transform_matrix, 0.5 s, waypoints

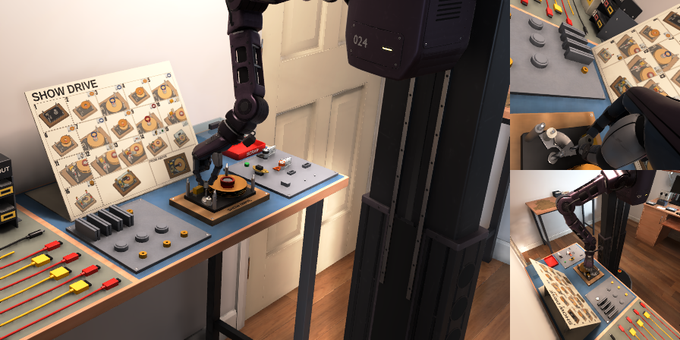R 186 -398 69, 1 0 -100, 82 -57 1, 2, tips 13 29 104, 13 49 105, 5 38 53, -8 36 47, -18 35 43. Base. Camera 1024 763 754, -59 -69 -41, -78 63 6
matrix: 0.568 0.823 0.007 0.186 0.823 -0.568 -0.002 -0.398 0.002 0.006 -1.000 0.069; gripper: 0.002; thumb: 0.013 0.029 0.104; index: 0.013 0.049 0.105; middle: 0.005 0.038 0.053; ring: -0.008 0.036 0.047; little: -0.018 0.035 0.043
base: 0.000 0.000 0.000

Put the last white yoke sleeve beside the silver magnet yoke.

matrix: 0.569 0.823 0.006 0.185 0.823 -0.569 -0.002 -0.398 0.002 0.006 -1.000 0.060; gripper: 0.000; thumb: 0.013 0.036 0.101; index: 0.014 0.042 0.102; ring: -0.008 0.035 0.048
